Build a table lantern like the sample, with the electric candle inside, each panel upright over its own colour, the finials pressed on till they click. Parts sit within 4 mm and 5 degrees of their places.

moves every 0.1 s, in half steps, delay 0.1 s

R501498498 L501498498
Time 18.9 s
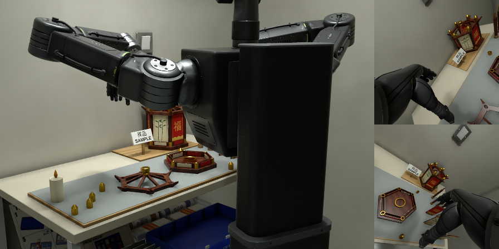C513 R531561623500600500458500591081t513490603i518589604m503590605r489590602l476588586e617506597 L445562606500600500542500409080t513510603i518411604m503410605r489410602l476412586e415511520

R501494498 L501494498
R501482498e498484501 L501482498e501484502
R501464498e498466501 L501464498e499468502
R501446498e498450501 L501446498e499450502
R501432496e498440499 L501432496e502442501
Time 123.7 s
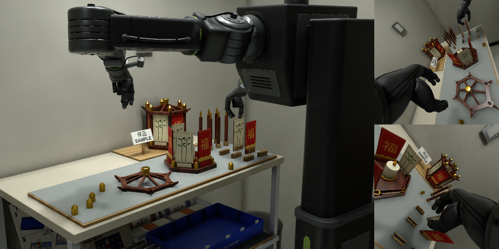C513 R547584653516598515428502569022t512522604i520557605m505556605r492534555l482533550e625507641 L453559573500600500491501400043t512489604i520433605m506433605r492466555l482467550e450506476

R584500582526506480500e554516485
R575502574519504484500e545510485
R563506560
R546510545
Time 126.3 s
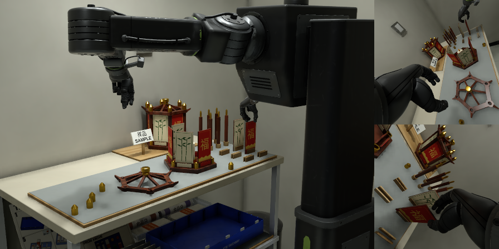C513 R561595671527593526430500571022t512522604i520557605m505556605r492534555l482533550e630514639 L453559573500600500491500400043t512489604i520433605m506433605r492466555l482467550e450506476

hold
hold
hold
hold
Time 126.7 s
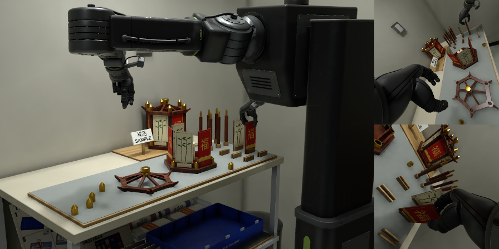C513 R561598671527593526430500571022t512522604i520557605m505556605r492534555l482533550e630515639 L453559573500600500491500400043t512489604i520433605m506433605r492466555l482467550e450506476

R502500499t500504500i499498500m499497500
Rt500506500i499496499m499495498
Ri499496499m499495498
Rt501506499i499496499m499495498
Rt501507499i500497499m499496499
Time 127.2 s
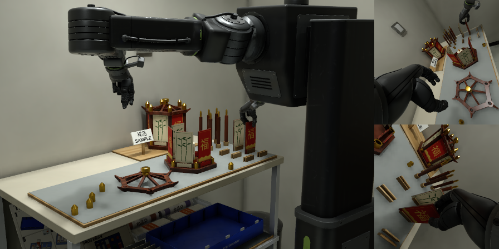C513 R561598671527593526430500571011t513528604i518552604m504551603r492534555l482533550e630515639 L453559573500600500491500400043t512489604i520433605m506433605r492466555l482467550e450506476

Rt501507499i500497499m499496499
Rt501506499i500497500m500496499
Rt501506499m500496499
Rt501507499i500497500
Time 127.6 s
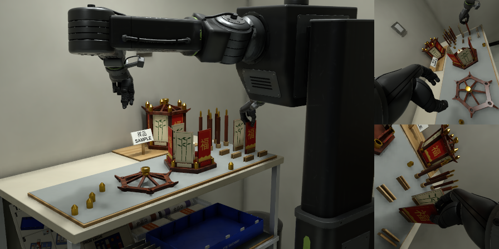C513 R561598671527593526430500571001t514534604i518549604m503548603r492534555l482533550e630515639 L453559573500600500491500400043t512489604i520433605m506433605r492466555l482467550e450506476

Rt500507498i499496499m501496498
Rt500509497i499495498
Rt501512495m501495497
hold
Rt501513494
R501488498
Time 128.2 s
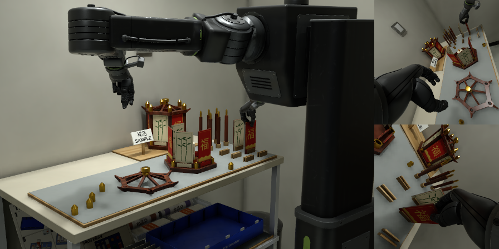C513 R561598671527593526430500571000t514536603i518548604m504548602r492534555l482533550e630515639 L453559573500600500491500400043t512489604i520433605m506433605r492466555l482467550e450506476

R501468498
R497456497499496502500
R493454496497490505500
R488464493489480510500
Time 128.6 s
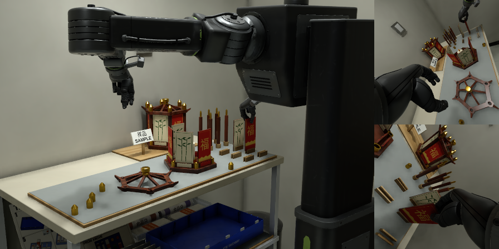C513 R560592671525593526428500570000t514536603i518549604m504548602r492534555l482533550e632513638 L453559573500600500491500400043t512489604i520433605m506433605r492466555l482467550e450506476

R480476490484472514500
R478486490481466518500
R474492489479462517500
R474494489479462517500
